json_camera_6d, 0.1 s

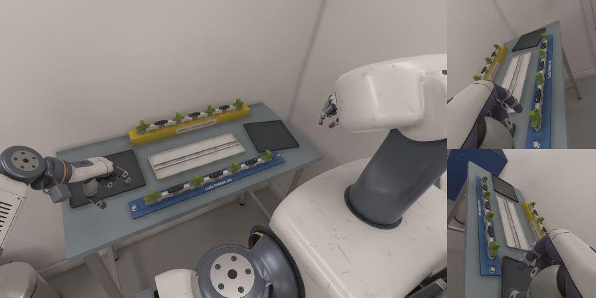R 379 -94 914, -34 70 63, -94 -26 -22, 15, tips 15 26 124, 15 67 125, 6 44 74, -10 40 66, -21 39 59. L -278 112 637, 15 70 70, -57 64 -51, 40, tips 15 -9 124, 15 -84 125, 7 -44 74, -10 -40 66, -21 -39 60. Base. Camera 712, 8 -74 -67
{"right": {"position": [0.379, -0.094, 0.914], "rotation": [-0.011, 0.668, -0.744, -0.942, -0.256, -0.217], "gripper": 0.015, "thumb": [0.015, 0.026, 0.124], "index": [0.015, 0.067, 0.125], "middle": [0.006, 0.044, 0.074], "ring": [-0.010, 0.040, 0.066], "little": [-0.021, 0.039, 0.059]}, "left": {"position": [-0.278, 0.112, 0.637], "rotation": [0.806, 0.325, -0.495, -0.573, 0.640, -0.512], "gripper": 0.040, "thumb": [0.015, -0.009, 0.124], "index": [0.015, -0.084, 0.125], "middle": [0.007, -0.044, 0.074], "ring": [-0.010, -0.040, 0.066], "little": [-0.021, -0.039, 0.060]}, "base": [0.000, 0.000, 0.000]}

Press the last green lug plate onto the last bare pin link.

{"right": {"position": [0.379, -0.094, 0.914], "rotation": [-0.010, 0.668, -0.744, -0.943, -0.255, -0.216], "gripper": 0.014, "thumb": [0.015, 0.025, 0.124], "index": [0.015, 0.067, 0.125], "middle": [0.006, 0.044, 0.075], "ring": [-0.010, 0.040, 0.066], "little": [-0.021, 0.039, 0.059]}, "left": {"position": [-0.310, 0.124, 0.604], "rotation": [0.842, 0.372, -0.390, -0.531, 0.696, -0.484], "gripper": 0.040, "thumb": [0.015, -0.009, 0.124], "index": [0.015, -0.085, 0.125], "middle": [0.007, -0.044, 0.074], "ring": [-0.010, -0.040, 0.066], "little": [-0.021, -0.039, 0.060]}, "base": [0.000, 0.000, 0.000]}
